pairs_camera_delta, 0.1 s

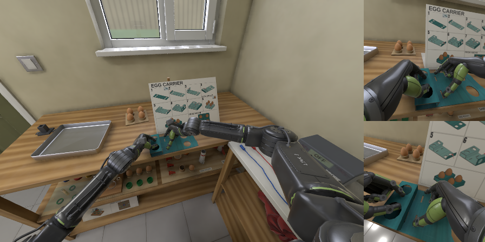R -84 109 687, -49 77 41, -26 -58 77, 57, tips 15 -4 125, 15 93 127, 6 43 74, -10 41 66, -22 39 60. L -139 116 640, 58 28 77, 44 69 -58, 4, tips 15 -36 123, 15 -67 126, 6 -44 67, -10 -41 60, -22 -41 54. Base. Camera 519, 0 -79 -61

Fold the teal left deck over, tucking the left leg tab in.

R: position x=+2 y=+11 z=+7 rotation rx=+0.8 ry=+0.3 rz=-0.5 grip=-15 thumb thumb_x=-12 thumb_y=+6 thumb_z=-1 index index_x=+0 index_y=+7 index_z=-3 middle middle_x=+0 middle_y=+0 middle_z=+0 little little_x=+0 little_y=+0 little_z=+0 | L: position x=+1 y=+3 z=+2 rotation rx=-0.4 ry=+0.1 rz=+0.0 grip=-2 thumb thumb_x=+0 thumb_y=+1 thumb_z=+0 index index_x=+0 index_y=+5 index_z=-1 middle middle_x=+0 middle_y=+0 middle_z=+1 ring ring_x=+0 ring_y=-1 ring_z=-1 little little_x=+1 little_y=+0 little_z=+0 | base forward=+0 left=+0 turn_left=+0.0
